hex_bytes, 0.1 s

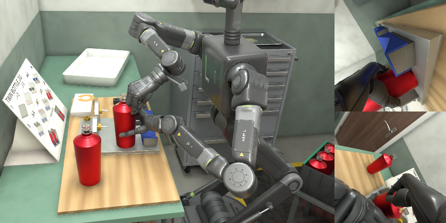R -93 566 1080, -32 94 14, -76 -17 -62, 0, tips 14 41 126, 17 51 126, 6 44 69, -10 41 61, -22 40 55. L -138 665 1116, -95 30 -8, 7 -3 -100, 69, tips 15 -4 125, 21 -90 128, 5 -86 126, -13 -90 121, -28 -104 102. Base. Camera 762, 2 46 89, 100 -5 0

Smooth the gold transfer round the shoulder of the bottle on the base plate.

8127EC7F7800800800FFF8008008008008008008008008008008008008008008008008008008008008006ED800800800800800800800800800800800800800800800800800800
